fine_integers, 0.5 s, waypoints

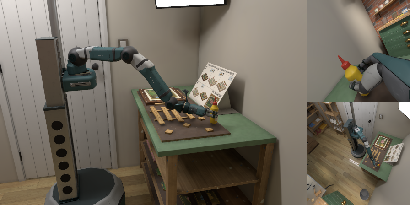R 740 -449 91, 96 4 -28, 4 -100 1, 35, tips 14 20 124, 20 69 125, 4 70 125. Base. Camera 77 -1502 562, 27 91 -32, 96 -30 -1
74009,-44865,9086,-25023,-633,-18756,3475,1442,1967,12422,2009,6913,12517,424,6972,12518,0,0,0

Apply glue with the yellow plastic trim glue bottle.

73930,-44846,8200,-24921,-132,-18458,1973,1874,5773,11112,1983,4501,11704,412,5554,12011,-1,0,3
